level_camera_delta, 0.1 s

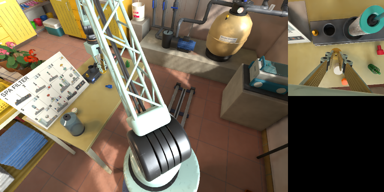R -338 731 870, 0 100 1, 59 -1 81, 20. Base. Camera 1623, 0 78 62, 100 0 0

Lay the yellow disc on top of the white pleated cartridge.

R506444525499501500495 B500500500
